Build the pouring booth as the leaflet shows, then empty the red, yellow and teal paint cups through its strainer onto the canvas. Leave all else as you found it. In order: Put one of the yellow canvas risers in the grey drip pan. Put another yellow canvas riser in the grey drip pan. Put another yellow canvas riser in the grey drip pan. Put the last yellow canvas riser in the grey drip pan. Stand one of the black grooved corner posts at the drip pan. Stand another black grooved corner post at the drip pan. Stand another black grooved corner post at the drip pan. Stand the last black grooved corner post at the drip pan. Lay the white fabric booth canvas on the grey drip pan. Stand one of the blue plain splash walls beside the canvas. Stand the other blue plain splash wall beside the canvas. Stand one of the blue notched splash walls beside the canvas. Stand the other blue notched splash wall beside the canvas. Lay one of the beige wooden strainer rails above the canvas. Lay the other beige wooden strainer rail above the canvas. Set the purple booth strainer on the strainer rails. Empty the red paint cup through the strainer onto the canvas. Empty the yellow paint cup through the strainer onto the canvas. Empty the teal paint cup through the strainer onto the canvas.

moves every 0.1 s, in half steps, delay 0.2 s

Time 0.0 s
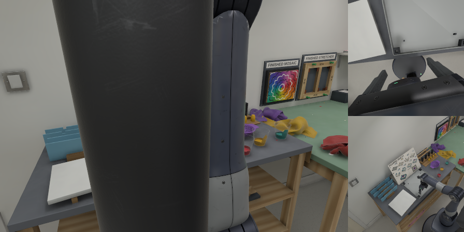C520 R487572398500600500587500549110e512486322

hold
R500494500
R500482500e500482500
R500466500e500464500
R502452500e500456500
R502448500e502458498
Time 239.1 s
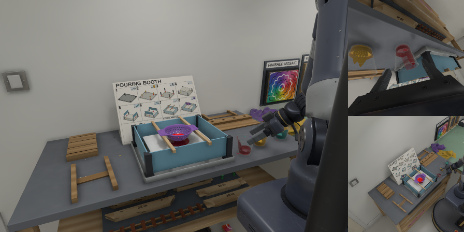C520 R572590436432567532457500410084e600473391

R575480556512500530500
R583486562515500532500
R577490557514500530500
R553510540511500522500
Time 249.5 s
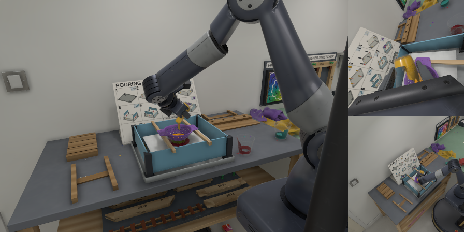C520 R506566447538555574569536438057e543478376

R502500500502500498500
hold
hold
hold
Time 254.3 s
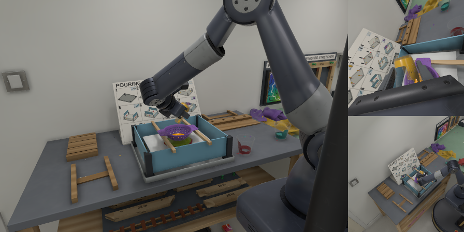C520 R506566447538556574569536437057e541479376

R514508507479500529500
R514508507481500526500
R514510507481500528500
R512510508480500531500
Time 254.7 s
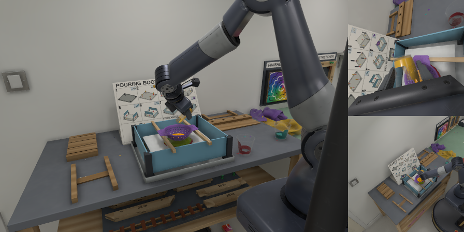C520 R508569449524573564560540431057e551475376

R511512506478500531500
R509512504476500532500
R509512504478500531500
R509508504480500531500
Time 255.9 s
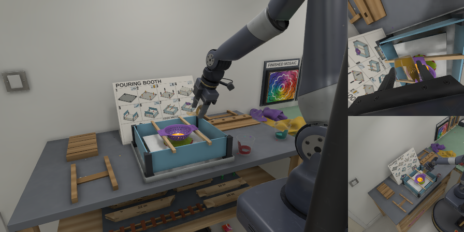C520 R523569452470590532527540413057e575467374

R574496503490514533500
R572496503489514533500
R568496504490514533500
R564496505492514530500
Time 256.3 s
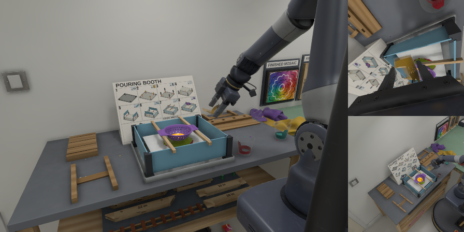C520 R539568452452582530506537407057e582466371

R564500505492514528500
R566506505490512529500
R569516506490514531500
R573530505490514533500
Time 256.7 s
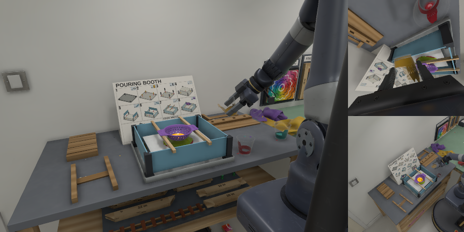C520 R553568453437571531488530405057e587466374

R575548505489514533500
R573564507489514533500
R571572508490514531500
R569576506490514529500
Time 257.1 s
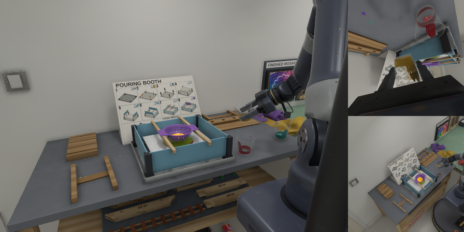C520 R569576454424557533472517406057e596471388

R562572503491514526500
R554568503492512522500
R535554503495506515500
R516544501497502507500
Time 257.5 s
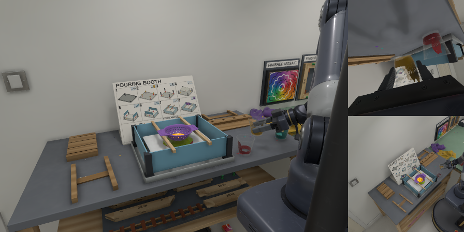C520 R583592456417542538460504409057e615486407

R506538499500502502500
R502532500500502500500
R500520500
hold
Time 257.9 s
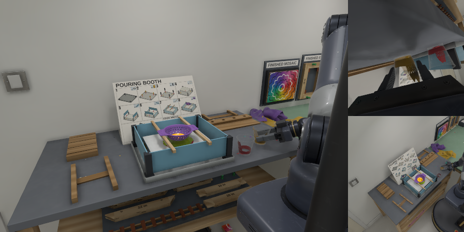C520 R587601456416537539457500410057e624497415

hold
R500500498500500500497
hold
R500500498500500500497
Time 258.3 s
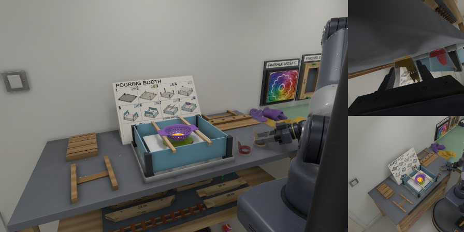C520 R587603456416537540457500410057e625499416

hold
R500500498500500498523
hold
hold
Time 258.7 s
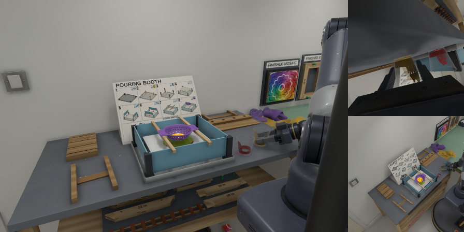C520 R587603456416537540457500410057e625499416

R498498500
hold
R507484496
R518462490
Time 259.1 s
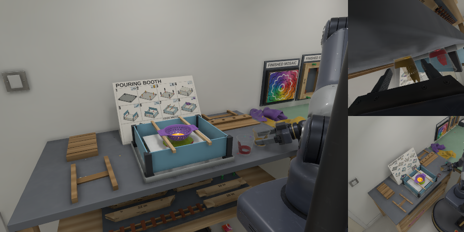C520 R587603456416538540457500410080e625499416

R527442484
R531430483500500500504
R533436493
R536454507
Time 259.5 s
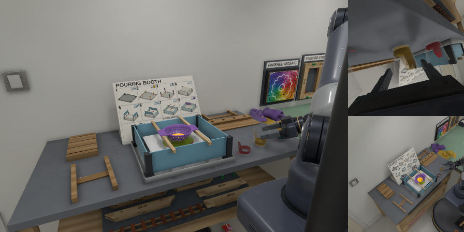C520 R592594454416538540457500410080e624493410

R556474523
R581494536
R597504543
R599506545
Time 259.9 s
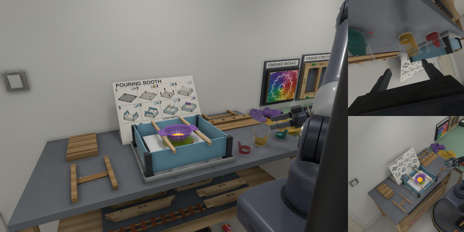C520 R602585457416538540457500410084e625488403

R586506539
R563506530
R538502517
R516500507
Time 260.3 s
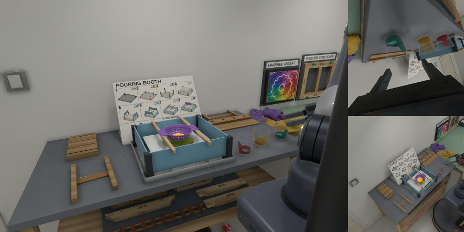C520 R622587466416538539458500409084e634496406

hold
R496500499500500500500
hold
hold
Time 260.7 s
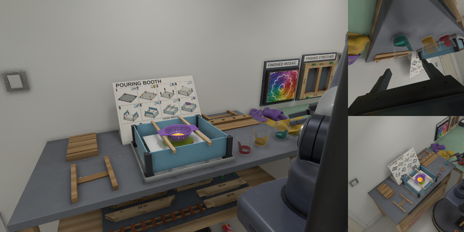C520 R626587467416538539457500410084e637499407

hold
R498498500
R496498501
hold
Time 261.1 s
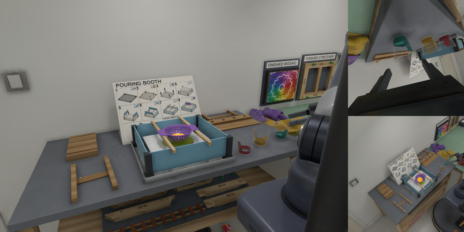C520 R626587467416538539457500410084e637499407

hold
R498502498
R490514502
R480528504
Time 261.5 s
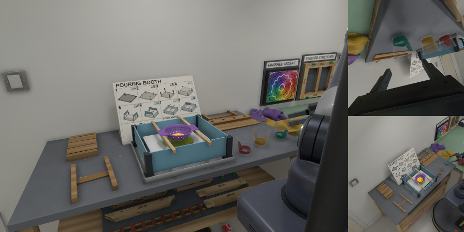C520 R625587468416538539457500410084e637499407

R477536507
R477540507
R477538509
R479536508
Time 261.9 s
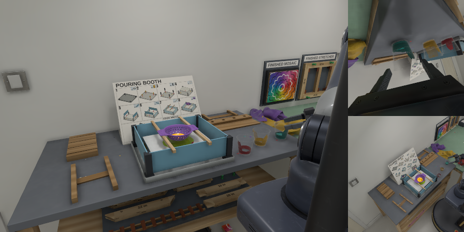C520 R621594469416538539457500410084e637502410

R483534508
R485528505
R490516502
hold
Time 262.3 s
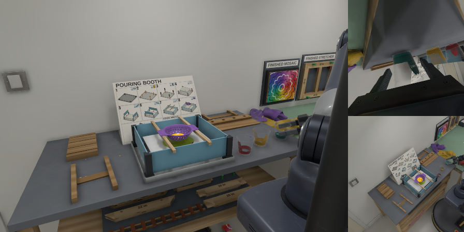C520 R617602471416538539458500409084e637507414

hold
R500498498500500500497
hold
hold
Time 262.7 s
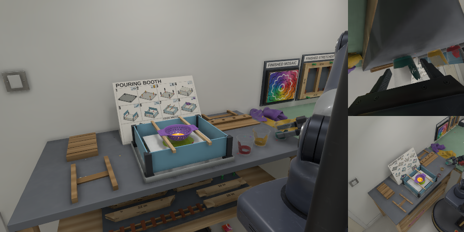C520 R617603471416538539457500410084e637508415

R500498500500500500497
hold
R500498498500500500497
hold
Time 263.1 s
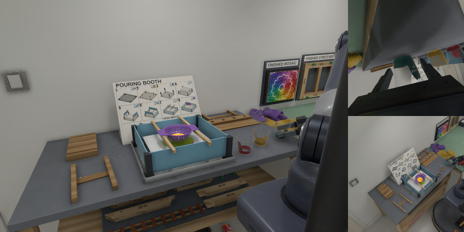C520 R617603471416538539457499410078e637508415

R498498498500500500497
R498500500
R500500500500500500497
hold
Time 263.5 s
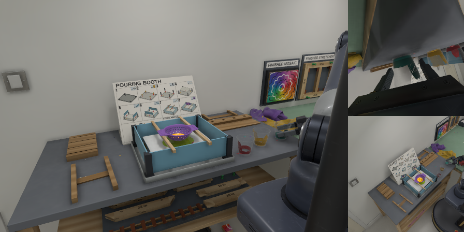C520 R616603471416538539457499409072e637508415

R500498498500500500497
hold
R498498498502500500497
hold
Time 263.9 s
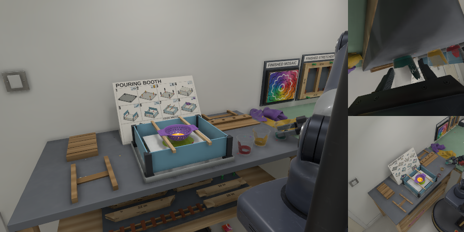C520 R617603471416538539457499409066e637508415

R500500500500500500497
hold
R500500498500500500497
hold
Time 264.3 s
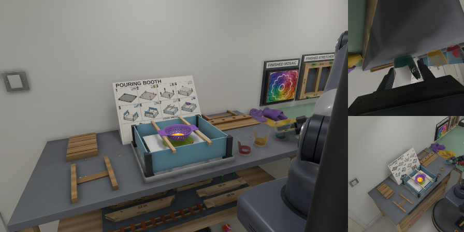C520 R617603471416537539458500409061e637508415

R500500498500500500497
R500500498500500500497
R500500500500500500497
R500500500500500500497
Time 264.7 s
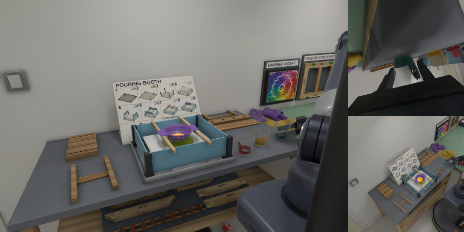C520 R617603471416537539458500409059e637508415

R498500498500500500497
R498500498500500500497
R498496498
R498476498500500498497
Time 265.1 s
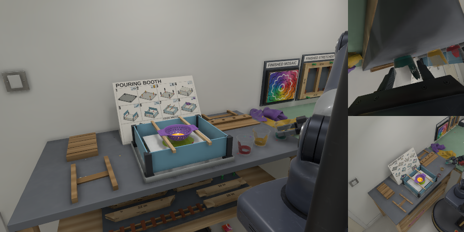C520 R617603471416537539457500409059e637508415

R496452499
R478434494502496498497
R455424491501492496500
R432428488503488493500
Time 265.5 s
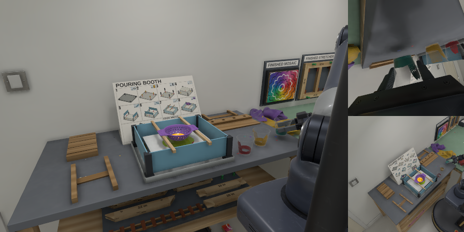C520 R616596471416538539458500409058e635504414

R417438485504486491497
R408442482504484489500
R406444481504484489500
R402450482504484489500
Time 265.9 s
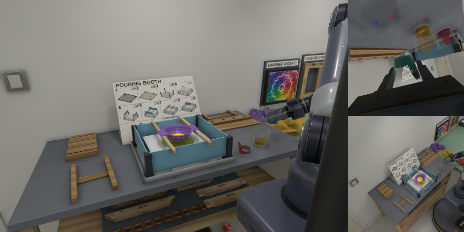C520 R600581468415542532466504406058e623490408

R400460480504484489500
R400472480504482489500
R404482481504484489500
R419490484502486491500
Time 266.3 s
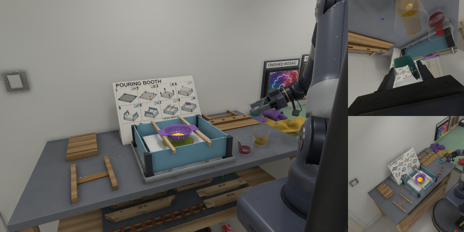C520 R579572464416549523478509403058e607479401

R434496487503488493500
R430500486503488493500
R415500483504486491500
R404500481504484489500
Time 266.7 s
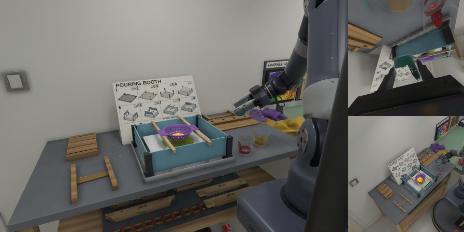C520 R562570461418555516490512401058e597475397

R398502480503482487500
R396502481503482487500
R396502481504482489500
R400500480504482489500
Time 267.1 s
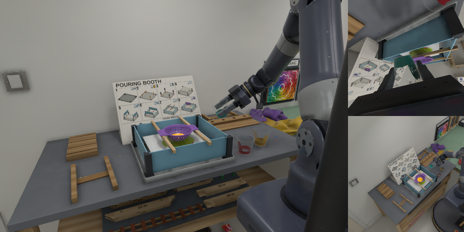C520 R540571458422562507503515401058e588473395

R406500483504484489500
R428500486504488491500
R451500490503492495500
R476498495
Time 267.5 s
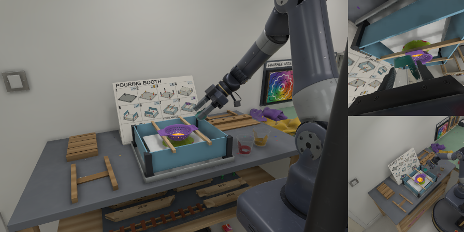C520 R519571454427568499517517403058e578473394

R493498497500498500500
hold
hold
hold
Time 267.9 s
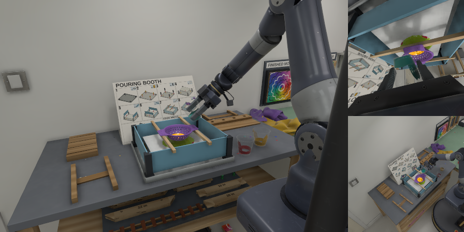C520 R514571453428570497521518404058e575474394

hold
R506498499
hold
hold
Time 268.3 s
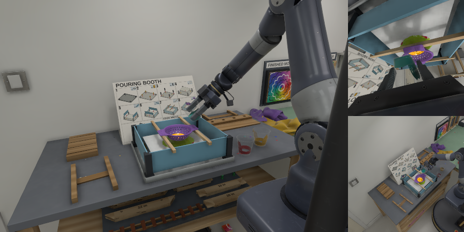C520 R514572453428570497521518404058e575474394

R502500500
hold
hold
hold
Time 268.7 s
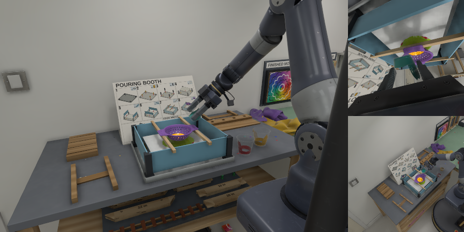C520 R514572453428570497521518404058e575474394

R500498498507500492500
R498500498513500483500
R497500496517500474500
R497502496521500471500
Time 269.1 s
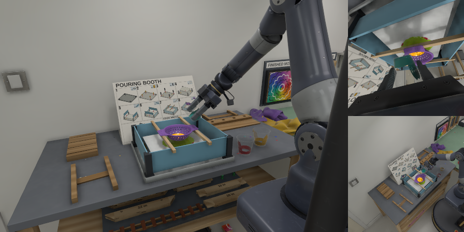C520 R514572453431573500521520404058e575473393

R497500495522500469500
R497502495522502469500
R497502496522502469500
R497504496522500469500
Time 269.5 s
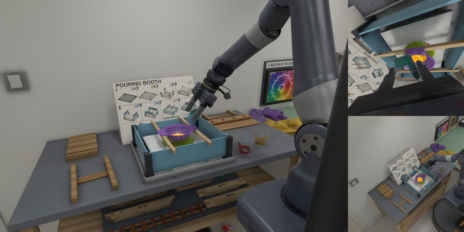C520 R513572452449585511527529408058e573471386

R497504496523500471500
R499504496521500471500
R500502498520500469500
R500500498522500469500
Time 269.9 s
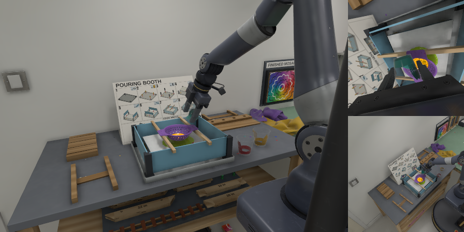C520 R512573451469591526534537413058e570470380

R500496498522500469500
R500492498522500469500
R497490496522500469500
R495488495522500469500
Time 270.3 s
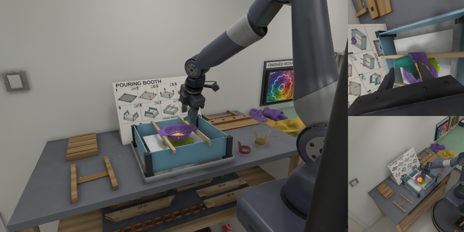C520 R512573451490591541544541420058e566470378

R495486495522500469500
R493486495523500471500
R492486493521500471500
R492486493520502469500
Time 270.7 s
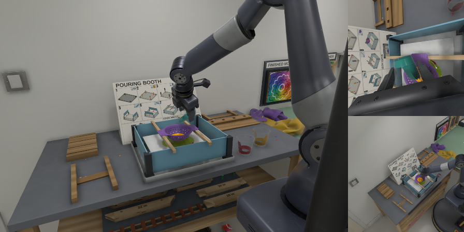C520 R510571450511583555554542427058e559471377

R492488493519500474500
R492492493517500476500
R492490493517500474500
R490492492519500474500
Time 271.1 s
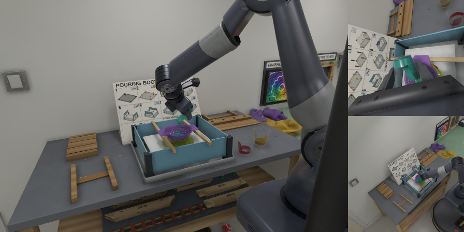C520 R508568449527570567563540433058e551474376

R492492491517500476500
R496494493514500481500
R499496496508500490500
hold
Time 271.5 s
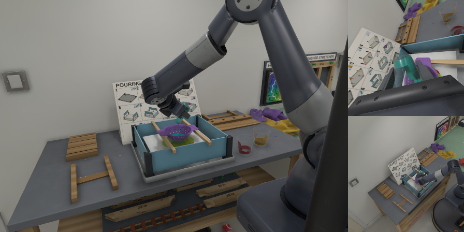C520 R505566447539554575570536438058e542479376

hold
hold
hold
hold
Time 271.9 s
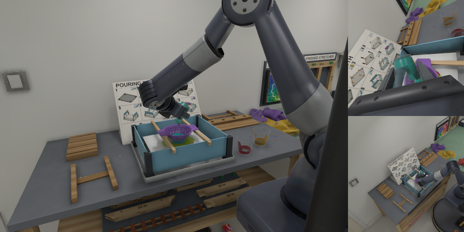C520 R505566447540551576571535439058e540480376

hold
hold
hold
hold
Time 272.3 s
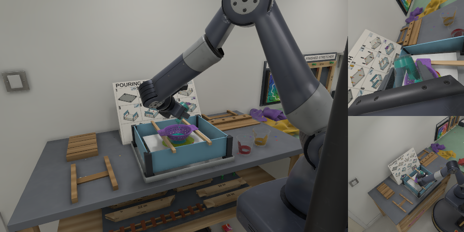C520 R505566447540551576571535439058e540480376

hold
hold
hold
hold
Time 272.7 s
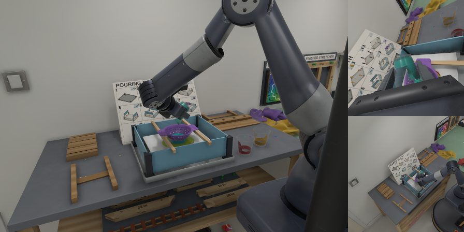C520 R505566447540551576571535439058e540480376

hold
hold
hold
hold
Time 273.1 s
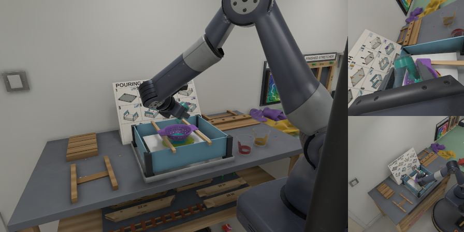C520 R505566447540551576571535439058e540480376

hold
hold
hold
hold
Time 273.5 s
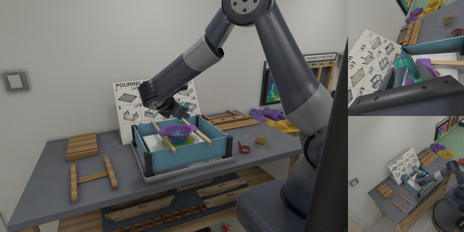C520 R505566447540551576571535439058e540480376

hold
hold
hold
hold
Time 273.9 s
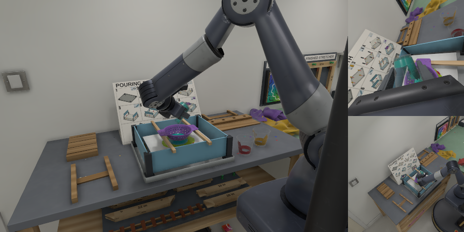C520 R505566447540551576571535439058e540480376

hold
hold
hold
hold
